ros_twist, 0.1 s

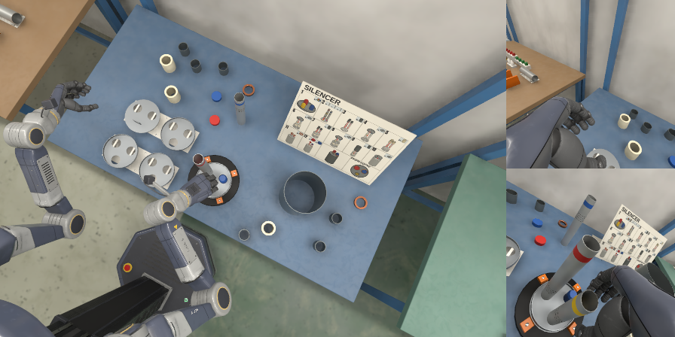R 469 -94 198, 3 1 -100, 94 -34 2, 49, tips 15 15 124, 21 79 126, 4 78 125, -12 79 122, -28 81 109. L 551 322 335, 53 -37 -77, -57 -82 0, 49, tips 15 -15 124, 21 -79 125, 4 -79 125, -13 -79 121, -28 -81 109. Base. Camera 432 -307 1260, 16 8 -98, 46 -89 1

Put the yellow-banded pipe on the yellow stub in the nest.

right_twist: {linear: {x: -0.117, y: -0.054, z: 0.130}, angular: {x: 0.00, y: 0.00, z: 0.00}}
right_gripper: {position: 0.049}
right_thumb: {thumb_x: 0.000, thumb_y: 0.000, thumb_z: 0.000}
right_index: {index_x: 0.000, index_y: 0.000, index_z: 0.000}
right_middle: {middle_x: 0.000, middle_y: 0.000, middle_z: 0.000}
right_ring: {ring_x: 0.000, ring_y: 0.000, ring_z: 0.000}
right_little: {little_x: 0.000, little_y: 0.000, little_z: 0.000}
left_twist: {linear: {x: 0.000, y: 0.000, z: 0.000}, angular: {x: 0.00, y: 0.00, z: 0.00}}
left_gripper: {position: 0.049}
left_thumb: {thumb_x: 0.000, thumb_y: 0.000, thumb_z: 0.000}
left_index: {index_x: 0.000, index_y: 0.000, index_z: 0.000}
left_middle: {middle_x: 0.000, middle_y: 0.000, middle_z: 0.000}
left_ring: {ring_x: 0.000, ring_y: 0.000, ring_z: 0.000}
left_little: {little_x: 0.000, little_y: 0.000, little_z: 0.000}
cmd_vel: {linear: {x: 0.000, y: 0.000}, angular: {z: 0.00}}
